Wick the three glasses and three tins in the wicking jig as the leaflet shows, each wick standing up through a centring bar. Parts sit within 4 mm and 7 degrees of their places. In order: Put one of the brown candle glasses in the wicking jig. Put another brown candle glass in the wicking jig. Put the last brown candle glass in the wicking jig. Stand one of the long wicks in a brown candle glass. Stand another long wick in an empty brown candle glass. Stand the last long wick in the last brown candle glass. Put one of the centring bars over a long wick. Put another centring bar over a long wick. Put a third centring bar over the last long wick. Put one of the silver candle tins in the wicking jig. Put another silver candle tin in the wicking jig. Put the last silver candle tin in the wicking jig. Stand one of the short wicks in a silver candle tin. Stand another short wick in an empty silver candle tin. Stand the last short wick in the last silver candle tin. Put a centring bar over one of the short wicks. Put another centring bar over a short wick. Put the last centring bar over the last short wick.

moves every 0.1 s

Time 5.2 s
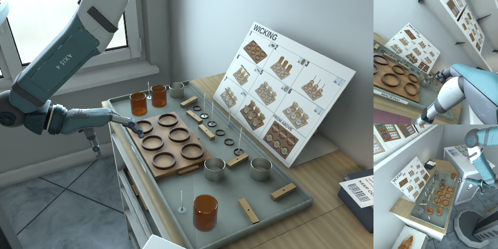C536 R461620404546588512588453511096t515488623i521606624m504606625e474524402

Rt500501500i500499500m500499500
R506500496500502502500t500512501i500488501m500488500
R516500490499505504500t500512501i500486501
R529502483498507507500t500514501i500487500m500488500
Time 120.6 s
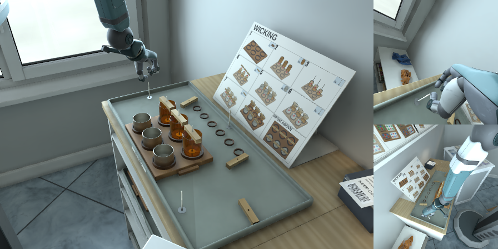C536 R469632510505600507555492583006t517532606i518562608m506544574e439498459

R500506501
R500504500
hold
hold
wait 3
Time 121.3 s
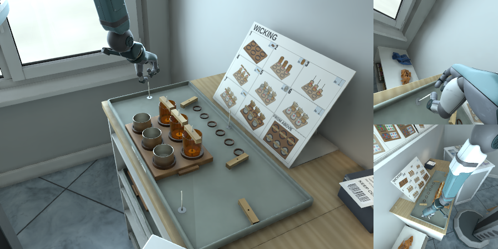C536 R469634510505600507555492583006t517532606i518562608m506544574e439500459

R500507499
R501514499
R501515500
R500511500
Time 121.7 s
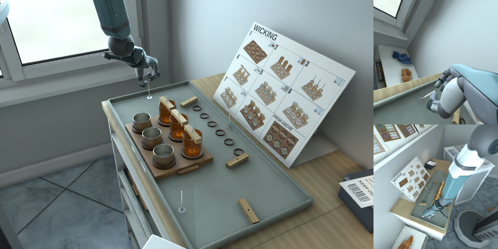C536 R469639510505600507555492583006t517532606i518562608m506544574e440504459

R500506500
hold
hold
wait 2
Rt500504500i500495500
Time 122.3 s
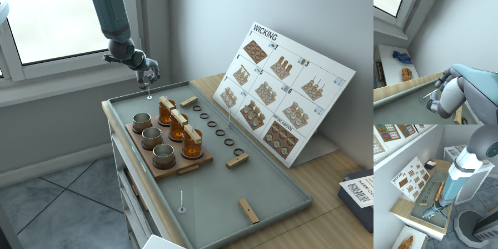C536 R469640510505600507555492583006t517532606i518562608m506544574e440506459

hold
Rt500504500i500495500
Ri501495500
Ri501495500
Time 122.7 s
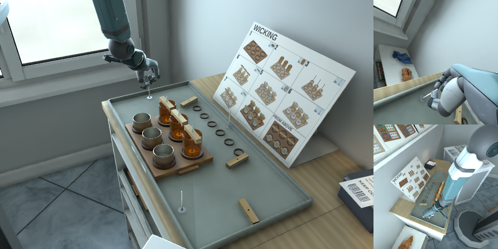C536 R469640510505600507555492583000t518537606i519556608m506544574e440506459

Rt500496500i501495500
Rt500499499i500499499
Rt500502499i500498499m500500498
Ri500499499m500500497
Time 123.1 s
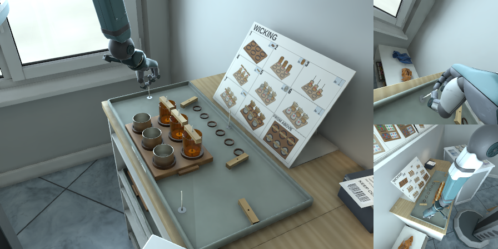C536 R469640510505600507555492583000t517535606i519553607m506544574e440506459

Rt500503501i500498501m500500501
Rt501500500i500499500m500500501
Rt500501499i500498499m500500499
Rm500500497
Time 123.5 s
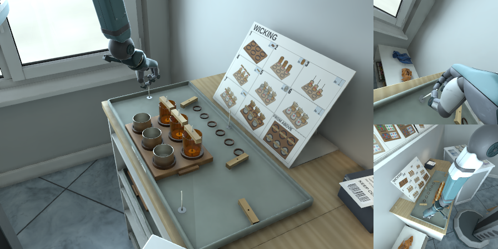C536 R469640510505600507555491583000t518537606i519552608m506544573e440506459

Rt500503499i500497498m500500497
Rm500500497
Rm500500497
Rm500500497
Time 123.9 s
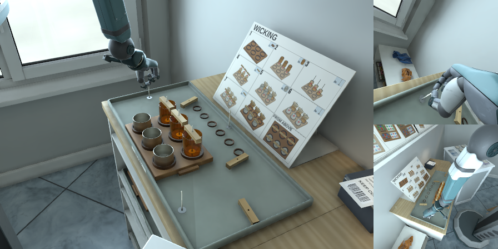C536 R469640510505600507555492583000t517537606i519551607m506544569e440506459

R500493499
R500480498
R500469491500501500500
R500462480500503500500
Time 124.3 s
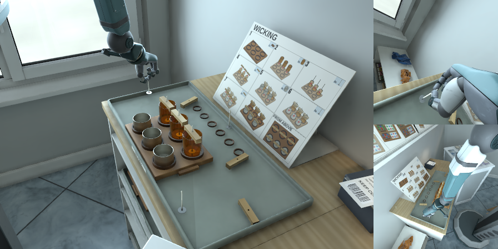C536 R469633508505600507556491583000t517537606i519551607m506544567e440498458

R500464468500504500500
R500472456500505500500
R500483449500507500500
R500492446500508501500
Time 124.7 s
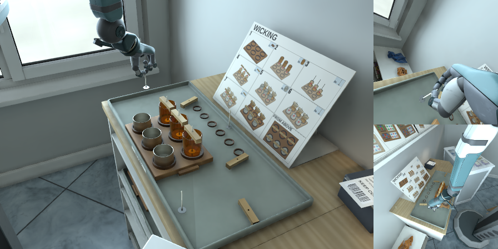C536 R469621494506600507561491579000t517537606i519551607m506544567e443484453

R500498444499508501500
R500501444499509500500
R501503447500509500500
R501505453500508500500
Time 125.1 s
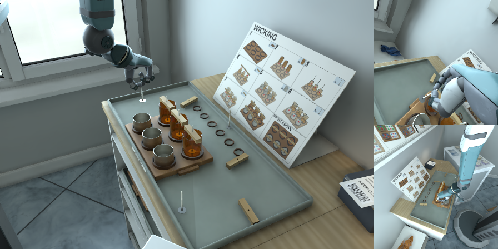C536 R469620469506600507571491569000t517537606i519551607m506544567e451482446

R501507463499507500500
R500509475499505500500
R500508485
R501504493
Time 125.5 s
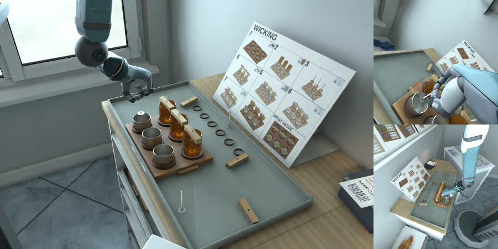C536 R469623458507600506576491564000t517537606i519551607m506544567e456486442

R501501498500501500500
hold
hold
hold
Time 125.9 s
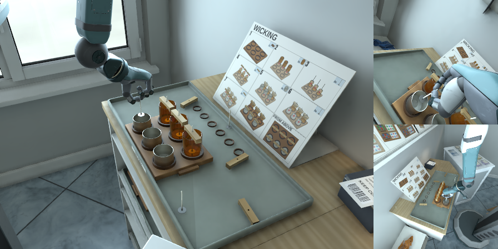C536 R469624457507600506577491563000t517537606i519551607m506544567e456487441

R500511500500499499500
R499521500
R500523500500499499500
R500520500
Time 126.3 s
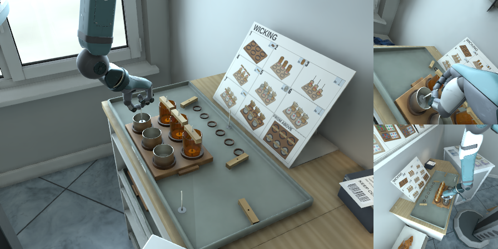C536 R469632457508600506576490564000t517537606i519551607m506544567e457494442

R500515499
R500510500
R500505500
hold
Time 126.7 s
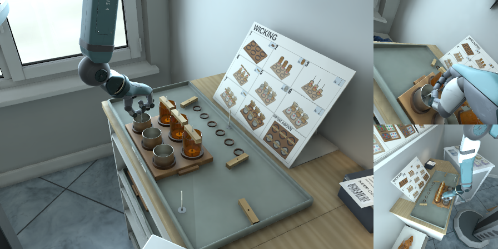C536 R469635457508600506576490564000t517537606i519551607m506544567e457499443

hold
Ri500498500
Rt500501500i500499500
Rt500499500i500501500
Rt500496500i500503499
Rt500495500i499505500
Rt500493502i499509500m500500502
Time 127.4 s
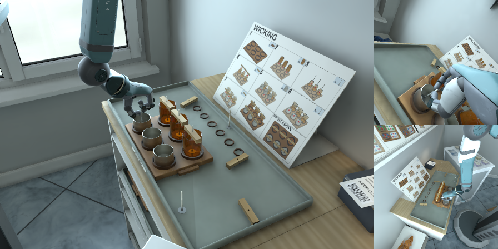C536 R469635457508600506576490564002t517533606i519556607m506544567e457499443

Rt500498500m500500505
Rm500500505
Rm500499503
Rm500500502
Rm500500502
hold
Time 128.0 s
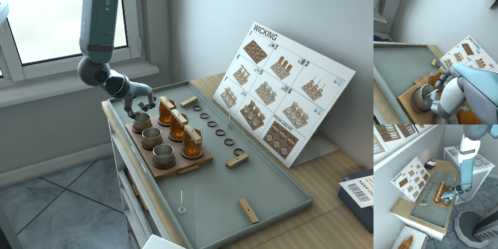C536 R469635457508600506576490564005t517532606i518562607m506543573e457499443

R500497499
R501488497500501500500
R503480491500503500500
R510481475500508500500
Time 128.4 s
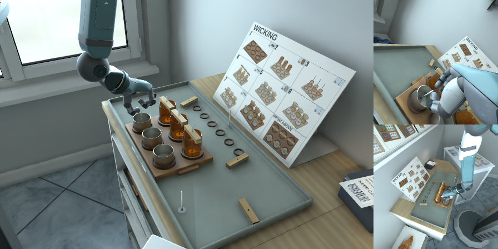C536 R470631455508600506577490563005t517532606i518562607m506543574e458494441

R517488459500512500500
R520494449500515500500
R521497446500516500500
R521499446500517500500
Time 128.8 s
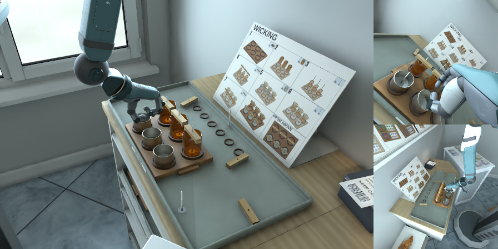C536 R477627436509600504588490546005t517532606i518562607m506543574e467492427

R522500446500517500500
R522500445499517500500
R522500444499517500500
R521501445499517501500
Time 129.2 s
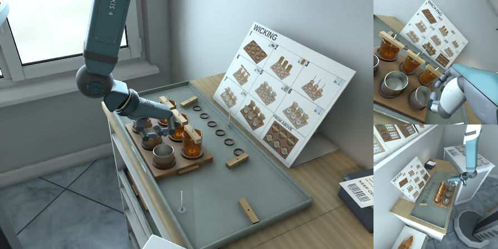C536 R486627414509600502597490523005t517532606i518562607m506543574e474492407

R521501445500516501500
R522502445499516500500
R521505446499515500500
R518508451499513500500
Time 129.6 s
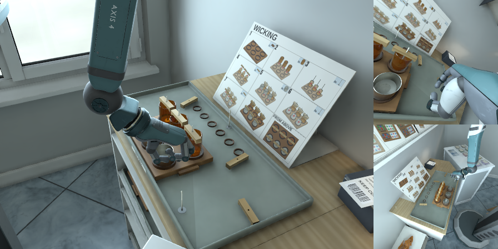C536 R495628392509600500600491500005t517532606i518562607m506543574e476491388

R514511459500510500500
R510514472500507500500
R506513484500504500500
R502508492
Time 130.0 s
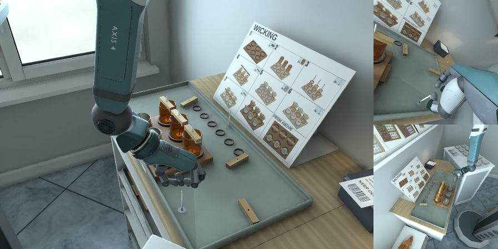C536 R500634380508600500599492488005t517532606i518562607m506543574e476496379

hold
R499501499
hold
hold
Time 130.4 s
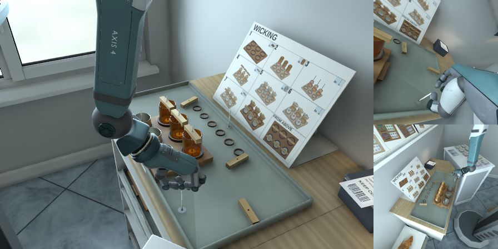C536 R500635379508600499599492488005t517532606i518562607m506543574e477497378

hold
R500507500
R499514500
R500514500
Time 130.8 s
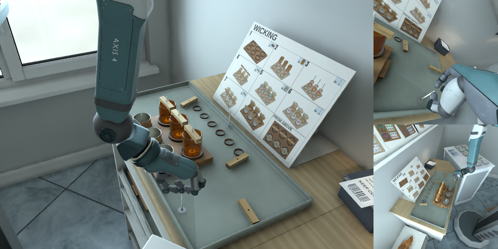C536 R500638379508600499599492488005t517532606i518562607m506543574e477500378

R500510500
R500506500
hold
hold
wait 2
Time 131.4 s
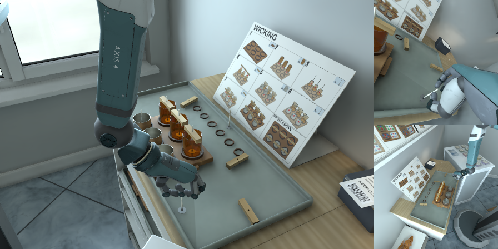C536 R500641379508600499599492488005t517532606i518562607m506543574e477503378

R500499499499499500500t500504500i500495500
R501499499
R501500500499499500500i500495500
Rt500502500i500495500
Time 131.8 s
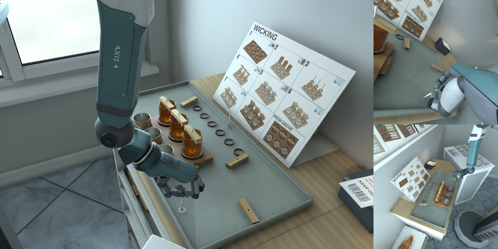C536 R500640379508600498599492490000t517536606i518557608m506543574e477503378

R500500500i500495500
Rt500497500i500495500
Rt500499500i500498499
Rt501502499i501498498m500500497
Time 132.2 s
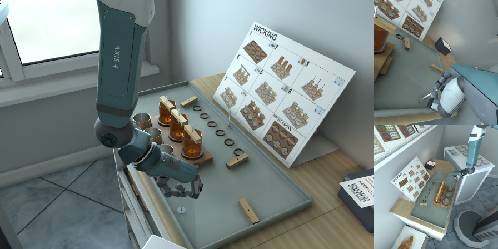C536 R500640379508600498599492490000t517535606i519552607m506543574e477503378

hold
Rm500500497
Rm500500497
Rm500500497
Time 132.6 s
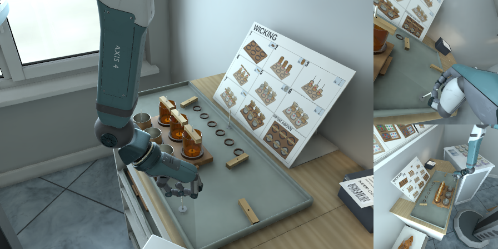C536 R500640379508600498599492490000t518537605i520552607m507543569e477503378

Rt500502500i500498500m500500497
Rm500501498
R500498500
R499487501t500503499i500498499
